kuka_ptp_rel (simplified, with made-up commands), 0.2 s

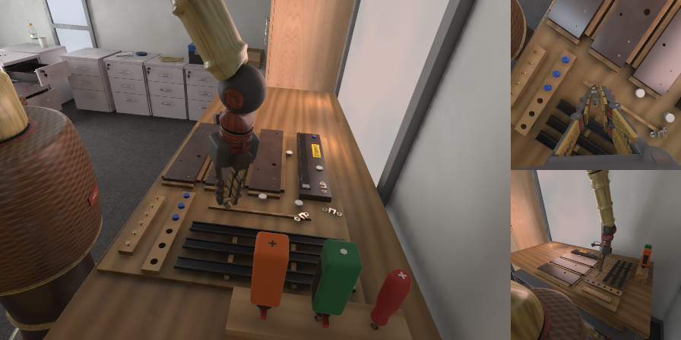R joints 16 25 31 94 15 38 41, 539 -105 70, -8 19 -98, 94 35 -1, 18. Torso joints 276. Base. Camera 494 -615 487, 18 81 -55, 98 -17 6

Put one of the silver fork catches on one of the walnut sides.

PTP_REL {A1 -3.11, A2 -2.01, A3 0.26, A4 1.53, A5 -4.25, A6 0.39, A7 -8.01}
GRIP(6.5)
